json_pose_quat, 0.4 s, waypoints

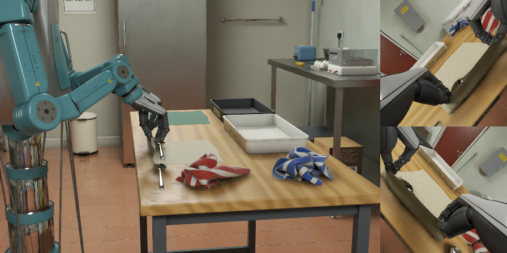R 385 -95 67, 0 0 -100, 99 14 0, 0, tips 15 43 123, 21 55 125, 4 55 124. L 385 96 65, 0 0 -100, -99 14 0, 0, tips 12 -43 125, 24 -47 125, 4 -52 127. Base. Camera 293 -1652 437, 13 97 -21, 99 -13 -1
{"right": {"position": [0.385, -0.095, 0.067], "rotation": [0.001, 0.656, 0.755, 0.002], "gripper": 0.000, "thumb": [0.015, 0.043, 0.123], "index": [0.021, 0.055, 0.125], "middle": [0.004, 0.055, 0.124]}, "left": {"position": [0.385, 0.096, 0.065], "rotation": [0.000, -0.656, 0.754, 0.000], "gripper": 0.000, "thumb": [0.012, -0.043, 0.125], "index": [0.024, -0.047, 0.125], "middle": [0.004, -0.052, 0.127]}, "base": [0.000, 0.000, 0.000]}

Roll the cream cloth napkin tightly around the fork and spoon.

{"right": {"position": [0.404, -0.095, 0.066], "rotation": [-0.046, 0.654, 0.753, -0.054], "gripper": 0.001, "thumb": [0.016, 0.051, 0.120], "index": [0.020, 0.049, 0.123], "middle": [0.004, 0.054, 0.124]}, "left": {"position": [0.403, 0.095, 0.065], "rotation": [-0.048, -0.654, 0.753, 0.055], "thumb": [0.017, -0.062, 0.118], "index": [0.020, -0.037, 0.120], "middle": [0.005, -0.043, 0.123]}}
